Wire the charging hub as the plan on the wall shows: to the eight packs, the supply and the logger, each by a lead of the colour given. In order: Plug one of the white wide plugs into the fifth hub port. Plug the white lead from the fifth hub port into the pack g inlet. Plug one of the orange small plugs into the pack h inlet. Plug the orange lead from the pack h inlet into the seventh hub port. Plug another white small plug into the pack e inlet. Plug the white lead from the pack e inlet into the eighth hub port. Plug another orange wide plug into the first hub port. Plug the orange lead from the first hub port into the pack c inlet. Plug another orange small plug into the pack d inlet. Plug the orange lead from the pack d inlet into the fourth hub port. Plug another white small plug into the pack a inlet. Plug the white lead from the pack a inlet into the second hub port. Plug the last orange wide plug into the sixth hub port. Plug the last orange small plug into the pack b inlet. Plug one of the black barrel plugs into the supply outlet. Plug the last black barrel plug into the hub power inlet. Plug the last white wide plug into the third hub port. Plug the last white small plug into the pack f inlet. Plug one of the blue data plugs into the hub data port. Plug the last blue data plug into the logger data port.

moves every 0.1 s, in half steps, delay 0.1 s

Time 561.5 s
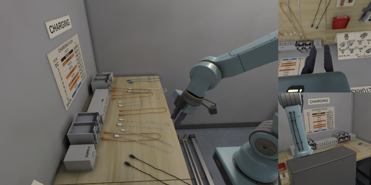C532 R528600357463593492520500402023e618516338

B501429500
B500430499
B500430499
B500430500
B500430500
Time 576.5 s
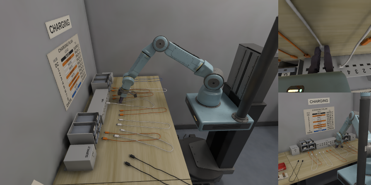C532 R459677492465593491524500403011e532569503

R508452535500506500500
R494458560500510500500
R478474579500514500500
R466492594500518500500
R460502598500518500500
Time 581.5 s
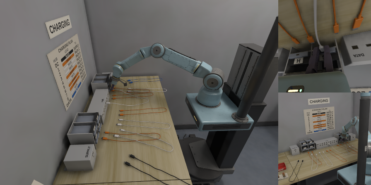C532 R439668527463593499502500400015e530584515

hold
hold
hold
R506486500
R512470502500500500504
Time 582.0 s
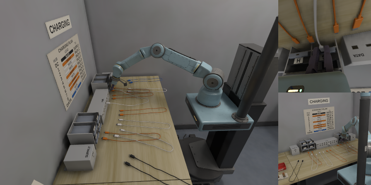C532 R440667527463593499502500400015e530584515

R518468515500504500500
R518478532500506500500
R521490557500510500500
R521500574500514500500
R512518569501514498500
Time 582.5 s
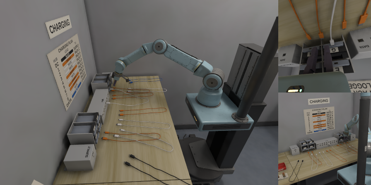C532 R445662537463593502496500400019e534578518

R500534549501510498500
R490536526
R489530511
R493518502
hold
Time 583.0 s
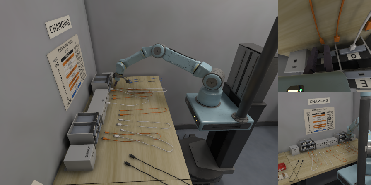C532 R444669546464593504490500401019e533587522

R500500500
hold
R498502499
R494514500
R489528502499500502500
R487534501
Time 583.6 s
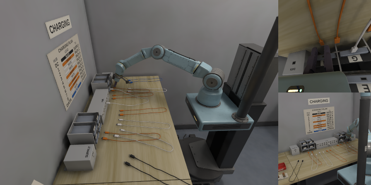C532 R442673546463593504490500401019e531591522

R489530502
R493518502
R499508504
R500500504500500500500
R499500502
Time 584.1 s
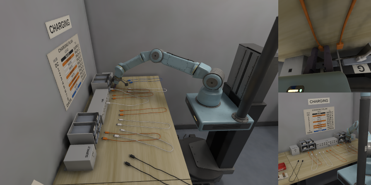C532 R441677546463593504490500401019e530595522

hold
R500500500500500500481
hold
hold
hold
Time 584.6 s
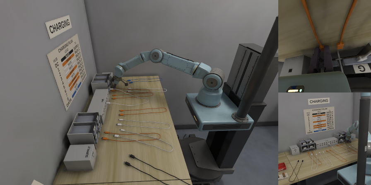C532 R441677547463593504490500401012e530596522

hold
hold
hold
hold
R509480499
R517460500500498500500
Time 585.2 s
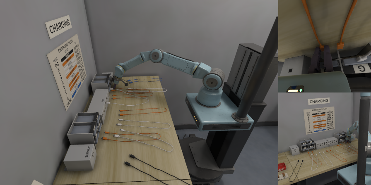C532 R441677547463593503490500401011e530596522

R520450503500490500500
R517460506501482498500
R502480507501484498500
R489498506498488499500
R487508501
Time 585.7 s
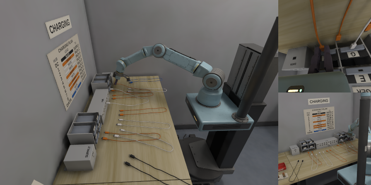C532 R443667548464593499502500400011e534590525

hold
hold
hold
hold
R496498500502500501500
R491498501
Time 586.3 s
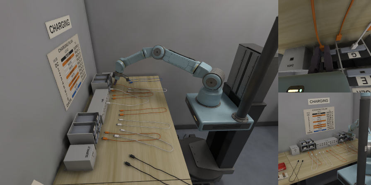C532 R443668548463593499502500400011e533591525

R490500498
R492500499
R491498501
R493500502
R491500501
